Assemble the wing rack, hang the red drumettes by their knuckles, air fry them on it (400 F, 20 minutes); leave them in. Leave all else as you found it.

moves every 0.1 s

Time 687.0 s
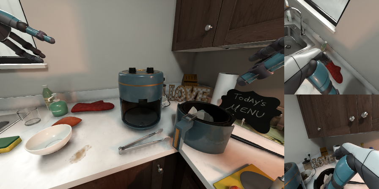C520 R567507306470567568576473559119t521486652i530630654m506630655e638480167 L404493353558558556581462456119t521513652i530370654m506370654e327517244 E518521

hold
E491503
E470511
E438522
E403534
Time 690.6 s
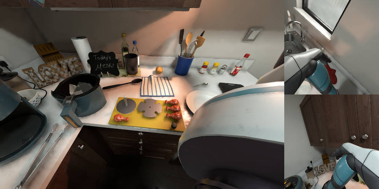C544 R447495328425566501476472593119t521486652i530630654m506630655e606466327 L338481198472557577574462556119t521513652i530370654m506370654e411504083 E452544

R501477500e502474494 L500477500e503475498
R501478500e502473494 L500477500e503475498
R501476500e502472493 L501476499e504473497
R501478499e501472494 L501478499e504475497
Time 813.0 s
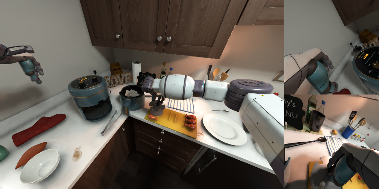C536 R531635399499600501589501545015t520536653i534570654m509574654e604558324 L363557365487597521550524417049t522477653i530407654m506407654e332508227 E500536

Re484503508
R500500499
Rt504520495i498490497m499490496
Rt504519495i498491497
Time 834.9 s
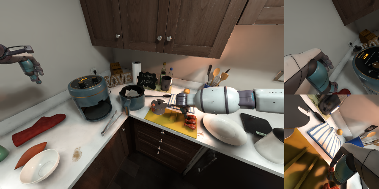C536 R591652383534593484542500591008t521538654i524579655m509555585e638548300 L363557365488597521550524417049t522477653i530407654m506407654e332508226 E500536

R508487496509500520500m500500499e535496459
R510484495512500526500e542500446
R512484495514500530500m499500500e543505438
R513485494514500532500m500500501e540507434
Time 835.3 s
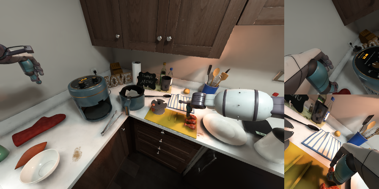C536 R593647382500600500542500591008t521538654i524579655m508555584e653548281 L363556365488597521550524417049t522477653i530407654m506407654e332508227 E500536

R514486495515500532500e534508435
R514486495515501532500m500500499
R514489493515500531500m500500499
R514488494514500530500
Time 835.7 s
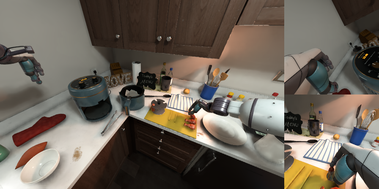C536 R597641381460590519542500591008t521538654i524579655m509555584e664551257 L363557365488597521550524417049t522477653i530407654m506407654e332508227 E500536

R513488495513500528500
R505483500509501519500
R495479507504502508500
R478482521501506502500
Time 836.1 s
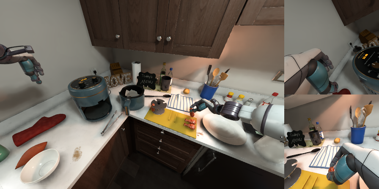C536 R597634383442577528544500590008t521538654i524579655m509555584e667553247 L363556365487597521550525417049t522477653i530407654m506407654e331508227 E500536

R467492532500511500500e488506539
R460500538500514500500e482510551
R460501540500514500500
R460501539500514500500
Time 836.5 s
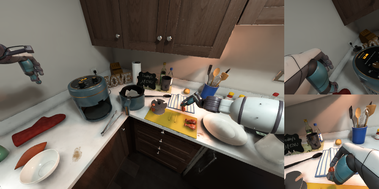C536 R582633397447576538559501581008t521538654i524579655m509555584e661556263 L363556365487597521550524417049t522477653i530407654m506407654e332508226 E500536

R461501537500514499500
R460501537500514499500e467512555
R459501538501514499500e463510555
R458502539501514499500
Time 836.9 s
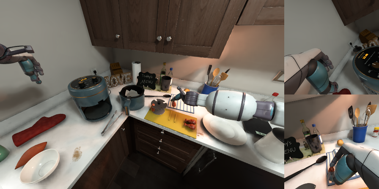C536 R567633413456576547573500568008t521538654i524579655m509555584e649560285 L363556365487597521550524417049t522477653i530407654m506407654e332508227 E500536

R459502538500514499500
R457502535500514499500e452511550
R454501531500514499500e449509548
R450501523500514499500e446509545
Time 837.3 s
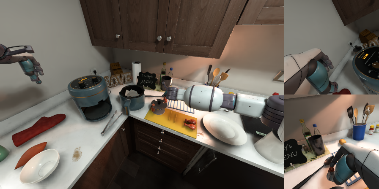C536 R550634427465576554584501554008t521538654i524579655m509555584e631565305 L363556365487597521550524417049t522477653i530407654m506407654e332508227 E500536

R448501515500514500500e446510540
R449502503500513499500e450510533
R454503495500511499500t501505499e456510526
R464502491500509499500e466508518
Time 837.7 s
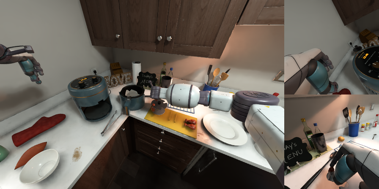C536 R532635428475577559592500539008t521538654i524579655m509555584e612569318 L363556365487597521550524417049t522477653i530407654m506407654e332508227 E500536

R475501491500507500500e476506512
R487501494
hold
hold
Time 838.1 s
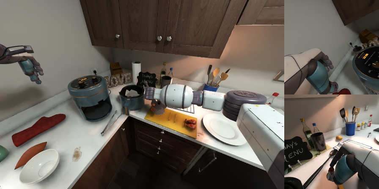C536 R527635426477577560594500534008t522538654i524579655m509555584e606570322 L363556365487597521550524417049t522477653i530407654m506407654e332508227 E500536

hold
hold
hold
hold
R503498492t501504499m500500501
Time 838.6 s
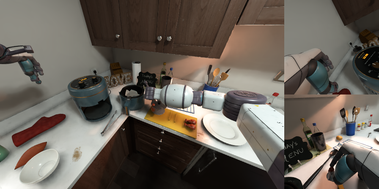C536 R527635426477577560594501535008t522538654i524579655m509555584e606570322 L363556365487597521550524417049t522477653i530407654m506407654e332508227 E500536

R507496484
R508496481
R508498484
R506500486e509497495
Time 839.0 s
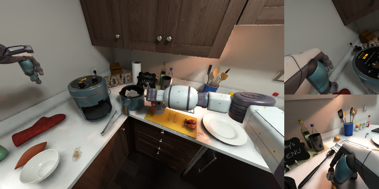C536 R529633419477576560594501535007t522539653i524578655m509555585e610570319 L363556365487597521550524417049t522477653i530407654m506407654e331508227 E500536

R505501487
R503501488t500503499
R504503489
R504503492t499499501i499501501m500500508
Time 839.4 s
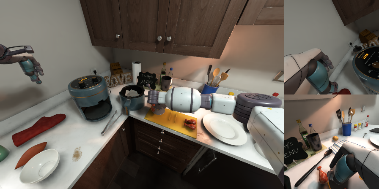C536 R531634414477577560594501535001t522543652i524575654m509555585e614570317 L363556365487597521550524417049t522477653i530407654m506407654e332508227 E500536

R503503495t499501501i500498501
Rt499502501i500497501
Rt500505500i501494500
Rt500505500i501493500
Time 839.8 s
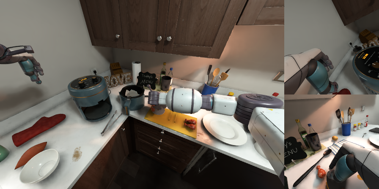C536 R532635414477577560594501535000t522545653i524571655m509555593e615571316 L363556365487597521550524417049t522477653i530407654m506407654e332508227 E500536

Rt500505500i501493500
Rt500505500
Rt500501499i500497499
Rt500504498i501494498m500500498
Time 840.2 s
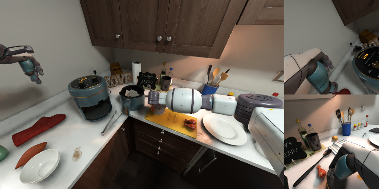C536 R531635414477577560594501535000t522548653i525566655m509555593e615571316 L363556365487597521550524417049t522477653i530407654m506407654e332508227 E500536

Rt500504499m500499496
Rt500504499
R500497499t500503499i500497499m500500497
R501487498t500496500i499504501m500501500
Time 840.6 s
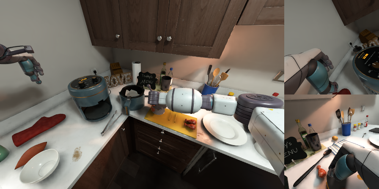C536 R531634413477577560594501535000t522548653i525565655m509554589e615571316 L363556365487597521550524417049t522477653i530407654m506407654e332508227 E500536

R502477496t500487500i498515501m500500503
R505471495500499500500t500482500i497523501m500500504e511485496
R509474494500495500500i498517499e518483491
R515479494500488500500e531483481
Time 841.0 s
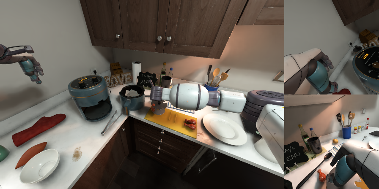C536 R534623412475576559592500539018t521531653i522585655m509554592e619566315 L363556365488597521550524417049t522477653i530407654m506407654e332508227 E500536

R519488494500481500500e540485472
R522493494500479500500
R521494495500480501500
R516496496499484501500
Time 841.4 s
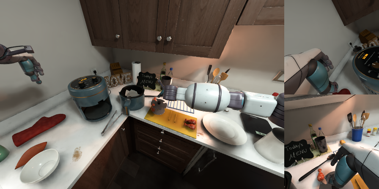C536 R541620409460577550579500562020t521530653i522586655m509554592e633561303 L363556365488597521550524417049t522477653i530407654m506407654e331508227 E500536

R511498497500489501500
R504499498500494500500
hold
hold
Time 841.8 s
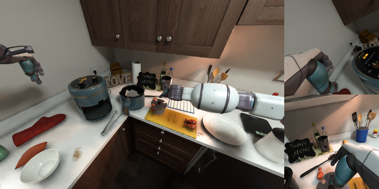C536 R543620408457577547574500567020t521530653i522586655m509554592e639560298 L363556365487597521550524417049t522477653i530407654m506407654e332508227 E500536

hold
hold
B505497503
B517491511
B532483522
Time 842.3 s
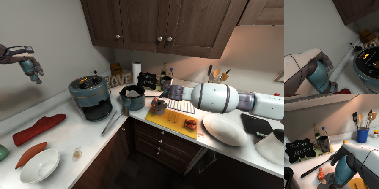C535 R543619409457577548574500567020t521530653i522586655m509554592e640560300 L363556365488597521550525417049t522477653i530407654m506407654e332508229 E500536

R502504506 B544477530
B551474534
B551474534
B545477530
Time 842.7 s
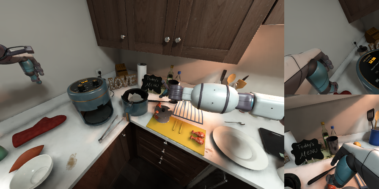C536 R543621408456577547574501567020t521530653i522586655m509554592e638560297 L363557365487597521550524417050t522477653i530407654m506407654e331508226 E500536

B533483523
R497495494501500500500 B517491512
hold
hold
